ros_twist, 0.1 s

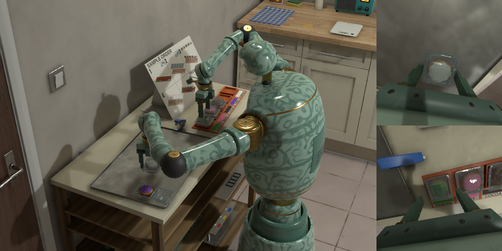R 445 -133 81, -1 0 -100, 7 -100 0, 79. L 466 317 51, 0 -1 -100, -94 -34 0, 74. Base. Camera -430 1733 1275, 39 -76 -53, -89 -45 -1

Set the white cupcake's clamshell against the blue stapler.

right_twist: {linear: {x: 0.000, y: 0.000, z: 0.000}, angular: {x: 0.00, y: 0.00, z: 0.00}}
right_gripper: {position: 0.079}
left_twist: {linear: {x: 0.033, y: -0.117, z: 0.027}, angular: {x: 0.00, y: -0.02, z: -1.43}}
left_gripper: {position: 0.071}
cmd_vel: {linear: {x: 0.000, y: 0.000}, angular: {z: 0.00}}
